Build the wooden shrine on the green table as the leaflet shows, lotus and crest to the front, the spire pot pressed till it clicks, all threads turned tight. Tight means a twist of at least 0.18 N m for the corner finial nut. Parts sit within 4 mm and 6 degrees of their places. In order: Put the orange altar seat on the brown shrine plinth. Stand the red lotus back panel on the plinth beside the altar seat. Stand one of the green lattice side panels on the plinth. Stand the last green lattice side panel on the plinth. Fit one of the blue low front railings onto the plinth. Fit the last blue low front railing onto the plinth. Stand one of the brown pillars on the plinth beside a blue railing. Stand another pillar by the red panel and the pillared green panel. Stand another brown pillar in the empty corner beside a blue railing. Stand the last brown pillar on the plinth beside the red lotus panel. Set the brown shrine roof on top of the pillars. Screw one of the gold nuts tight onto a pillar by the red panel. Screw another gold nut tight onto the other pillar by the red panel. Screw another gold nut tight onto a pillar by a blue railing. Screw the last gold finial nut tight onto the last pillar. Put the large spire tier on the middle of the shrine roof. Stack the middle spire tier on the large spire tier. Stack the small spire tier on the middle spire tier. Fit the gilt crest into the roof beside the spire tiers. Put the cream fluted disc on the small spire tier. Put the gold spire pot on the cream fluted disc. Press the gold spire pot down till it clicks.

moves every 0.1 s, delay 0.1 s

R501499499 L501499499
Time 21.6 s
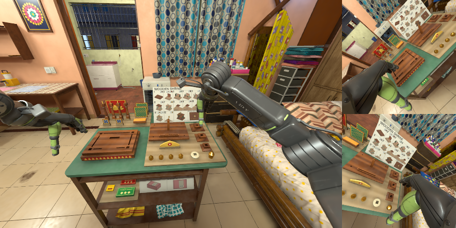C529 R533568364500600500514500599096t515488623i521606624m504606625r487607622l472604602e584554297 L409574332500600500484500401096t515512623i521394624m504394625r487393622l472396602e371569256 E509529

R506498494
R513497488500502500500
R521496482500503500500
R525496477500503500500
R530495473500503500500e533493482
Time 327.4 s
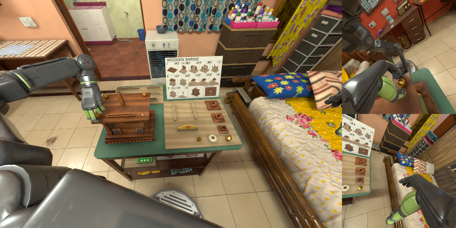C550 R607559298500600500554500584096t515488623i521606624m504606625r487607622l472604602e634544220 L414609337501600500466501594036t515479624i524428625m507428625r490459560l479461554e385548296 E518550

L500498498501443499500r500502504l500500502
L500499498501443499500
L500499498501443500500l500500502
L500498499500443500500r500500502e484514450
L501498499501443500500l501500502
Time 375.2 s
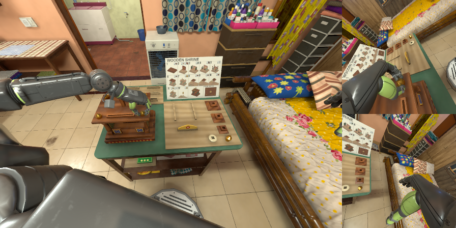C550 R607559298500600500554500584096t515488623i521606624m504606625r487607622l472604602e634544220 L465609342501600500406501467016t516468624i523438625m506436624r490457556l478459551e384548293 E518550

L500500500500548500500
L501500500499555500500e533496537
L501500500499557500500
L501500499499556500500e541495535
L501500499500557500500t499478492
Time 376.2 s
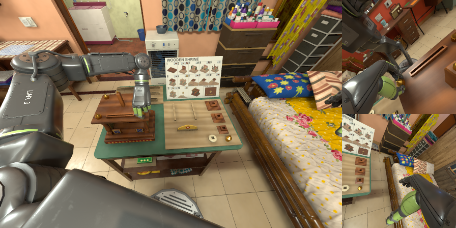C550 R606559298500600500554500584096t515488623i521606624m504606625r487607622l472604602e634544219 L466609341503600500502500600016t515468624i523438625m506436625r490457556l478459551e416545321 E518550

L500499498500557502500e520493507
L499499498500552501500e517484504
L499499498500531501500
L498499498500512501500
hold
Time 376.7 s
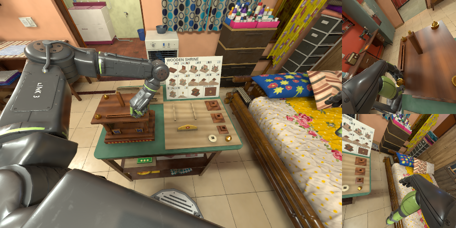C550 R606559297500600500554500584096t515488623i521606624m504606625r487607622l472604602e633544219 L466610341502600499585498553016t515468624i523438625m506436624r490457556l478459551e424539324 E518550

hold
L499499498500499501500t499484495i499505498m500507497
L499499498500498501500t500495499i500502500m500502500
L499499498500497501500t500501500i500499500m500499500
L499499498500493500500t500503500i500497500m500497500
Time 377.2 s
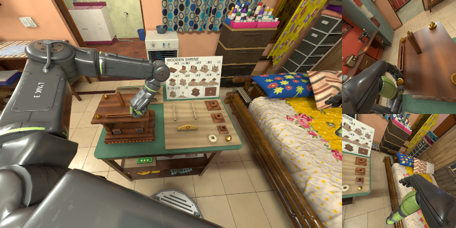C550 R606559297500600500554500584096t515488623i521606624m504606625r487607622l472604602e633544219 L466610341502600499586499551017t515469624i523437625m506436625r490457556l478459551e424539324 E518550

L499498498500475500500t500506500i500494500m500495500e499502500
L499497499501456500500t499509500i500490500m500492500r500501502l500501504
L499498500501446500500t500508500i500493500m500494500r500502506l500501503e487505496
L498499500500444500500t500504500i500496500m500497500r500502504l501503504
L499499500500444500500r500501506l501501504e474505489
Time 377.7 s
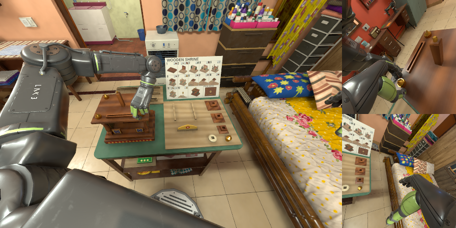C550 R606559298500600500554500584096t515488623i521606624m504606625r487607622l472604602e633544220 L466609341501600500535500594037t515479624i523428625m506427625r490459560l478460554e421541323 E518550

L499499499500445499500r500501505l501501504
L499499499500444499500e465502481
L499499499500444499500l500500502
L500498499501445500500r500500501
L500499499501444500500e461502468
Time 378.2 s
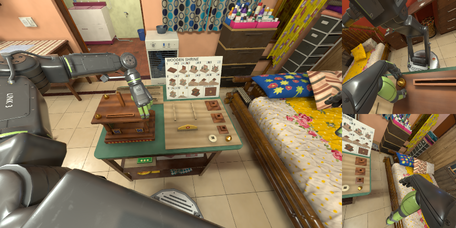C550 R606559298500600500554500584096t515488623i521606624m504606625r487607622l472604602e634544219 L466609342501600499437501578037t515479624i524427625m506427625r490460565l479461559e405543315 E518550

L500499499501444499500
L500499498501446499500
L500498498501450499500
L500499499501456500500e480502474
L500499499500460500500
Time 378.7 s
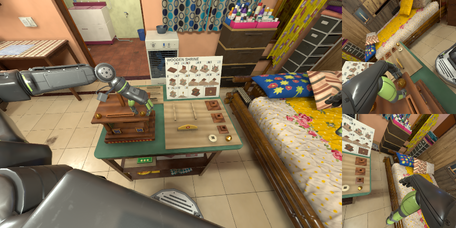C550 R607559298500600500554500584096t515488623i521606624m504606625r487607622l472604602e634544220 L466608342501600499400501492037t515479624i524427625m506427625r490460566l479461560e387545297 E518550

L501499499500462499500
L501499498500464499500e492509489
L501498498500464500500
L500499499500462500500
L500499500501461500500
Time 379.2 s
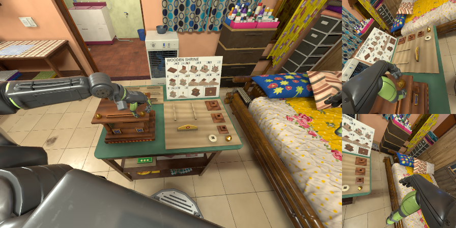C550 R607559298500600500554500584096t515488623i521606624m504606625r487607622l472604602e634544220 L466609342501600498428499431037t515479624i524427625m506427625r490460566l479461560e382548290 E518550

L500499500501460500500
L500498500501457500500
L500498500500454500500
L500499500500450500500
L500500499500446501500
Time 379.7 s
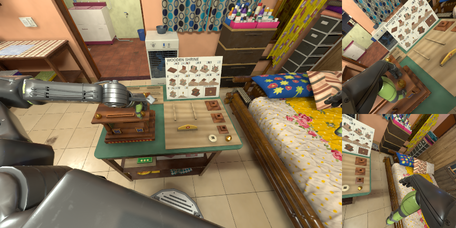C550 R607559298500600500554500584096t515488623i521606624m504606625r487607622l472604602e634544220 L466609342502600498489499401037t515479624i524427625m506427625r490460566l479461560e389545300 E518550

L500500499500444501500e551492543
L500500499499443501500
L499500499499444501500e548493528
L498502498499446501500e543483520
L498500499500462501500
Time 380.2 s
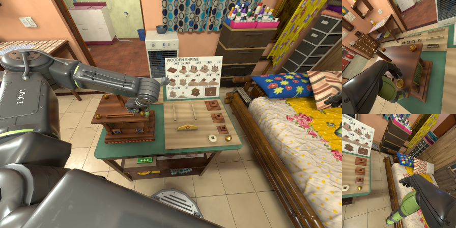C550 R606559298500600500554500584096t515488623i521606624m504606625r487607622l472604602e633544220 L466610341502600499584498446037t515479624i524427625m506427625r490460566l479461560e412542319 E518550

L499499499499483501500
hold
hold
L499499499t500497500i500502500m500503500
Lt500489500i500510500m500511500
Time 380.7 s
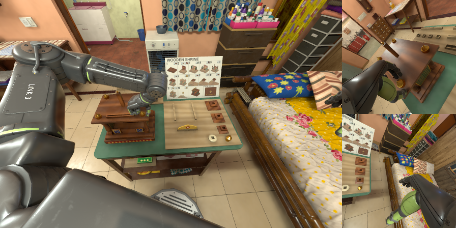C550 R606559298500600500554500584096t515488623i521606624m504606625r487607622l472604602e633544220 L466610341501600498595498469037t515479624i524427625m506427625r490460566l479461560e419539322 E518550

Li500510500
Lt500497500i500501500m500501500
Lt501489497i499503499m500503498r500500498l500500498
Lt502480493i499507497m500508496r500500497l501500497
L499499499501502500500t502478492i499510497m500510496
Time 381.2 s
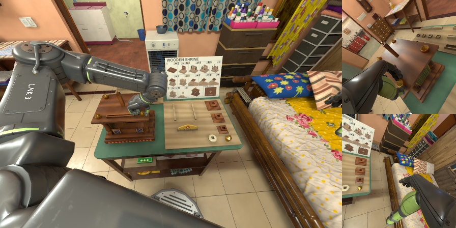C550 R606559298500600500554500584096t515488623i521606624m504606625r487607622l472604602e633544220 L466610341501600498595498469020t516470624i523435625m506435625r490460565l479461559e419539322 E518550

L498499499500519500500t501486496i500506499m500508498r500500497l501499497e491495495
L498499499500540500500r500500497
L498500499500553499500t500486496l500500498
L498500498500556499500t500483494i499506498m500509496r500500497l500500498e455500473
L498500498500556500500t501480493i498507498m499510496l500500498
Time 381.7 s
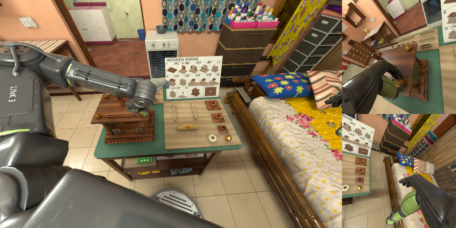C550 R606559298500600500554500584096t515488623i521606624m504606625r487607622l472604602e633544220 L465610341501600498560498420018t516469624i524437625m506436625r490460560l479460555e410538318 E518550

L499501498500556500500t501478492i498508497m499511495r500499497l500499498
L499500498500554500500l500499498
L498500498500550500500
L498501498500545499500i499509497r499499499l500499499
L499501499499541499500e481508474
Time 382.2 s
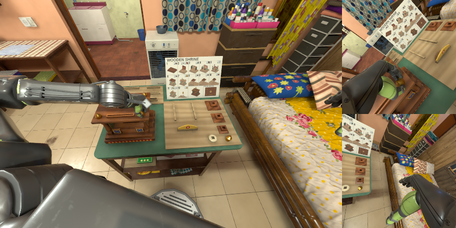C550 R607559298500600500554500584096t515488623i521606624m504606625r487607622l472604602e634544220 L466610341500600498476498403017t516468623i523437624m505436624r490459557l478459552e387544298 E518550

L499501499499538499500
L499501499499536499500r500499499
L499501499500535499500
L500500500500535500500e502505505
L500500500499536500500
